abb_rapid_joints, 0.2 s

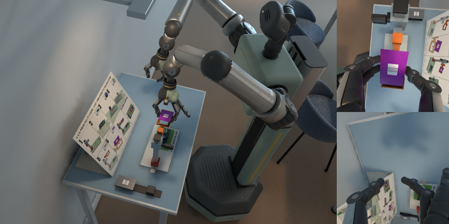R joints 123 48 -122 125 -69 1 5, 497 -236 959, 24 0 -97, -90 37 -22, 37, tips 0 -28 144, 23 103 129, 0 27 146, -23 103 129. L joints 129 -4 -122 103 -71 30 -15, 469 44 989, 8 33 -94, 93 -35 -5, 48, tips 0 34 145, 23 -32 147, 0 -32 147, -23 -102 130. Torso joints 696. Base. Camera 641 858 2037, -14 -62 -78, -99 13 7
T_ROB_R: MoveAbsJ [123.0,47.8,-121.5,124.7,-69.0,1.0,5.3], vmax, fine, tool0;
T_ROB_R: g_MoveTo 37.2;
T_ROB_R: Set_thumb [0.0,-28.4,144.4];
T_ROB_R: Set_index [23.0,102.8,128.9];
T_ROB_R: Set_middle [0.0,26.6,146.3];
T_ROB_R: Set_ring [-23.0,102.6,129.2];
T_ROB_L: MoveAbsJ [129.2,-3.9,-121.6,103.3,-71.1,30.0,-15.4], vmax, fine, tool0;
T_ROB_L: g_MoveTo 48.2;
T_ROB_L: Set_thumb [0.0,33.6,144.5];
T_ROB_L: Set_index [23.0,-32.3,146.6];
T_ROB_L: Set_middle [0.0,-32.3,146.6];
T_ROB_L: Set_ring [-23.0,-102.1,129.7];
Set_torso [695.9];
Set_base [0.0,0.0,0.0];

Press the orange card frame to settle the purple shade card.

T_ROB_R: Set_thumb [0.0,-28.2,144.3];
T_ROB_R: Set_index [23.0,102.3,129.6];
T_ROB_R: Set_middle [0.0,27.1,146.2];
T_ROB_R: Set_ring [-23.0,102.6,129.3];
T_ROB_L: MoveAbsJ [129.1,-4.0,-121.6,103.3,-71.1,30.0,-15.3], vmax, fine, tool0;
T_ROB_L: g_MoveTo 48.6;
T_ROB_L: Set_thumb [0.0,33.9,144.6];
T_ROB_L: Set_index [23.0,-32.0,147.1];
T_ROB_L: Set_middle [0.0,-32.0,147.1];
T_ROB_L: Set_ring [-23.0,-102.5,129.5];
Set_base [0.0,0.1,0.0];
